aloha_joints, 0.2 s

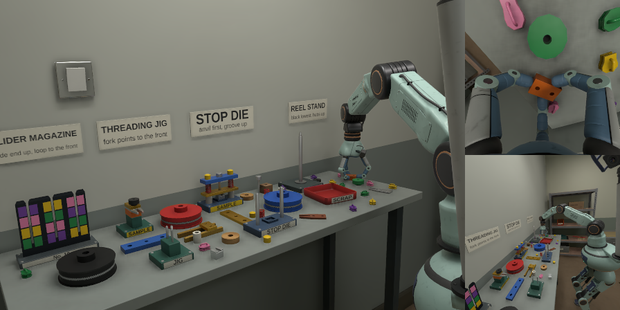R joints 41 50 60 7 63 -66, 473 -424 5, 0 1 -100, 92 39 0, 33, tips 0 -25 132, 21 12 133, -21 12 133. Torso joints 259. Base. Camera -243 922 414, 70 -69 -20, -71 -70 -4
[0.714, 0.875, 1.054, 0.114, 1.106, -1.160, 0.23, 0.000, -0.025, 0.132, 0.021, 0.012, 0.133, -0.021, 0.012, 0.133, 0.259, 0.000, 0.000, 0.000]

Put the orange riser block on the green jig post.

[0.714, 0.876, 1.053, 0.113, 1.106, -1.160, 0.11, 0.000, -0.018, 0.128, 0.010, 0.006, 0.126, -0.010, 0.006, 0.126, 0.259, 0.000, 0.000, 0.000]
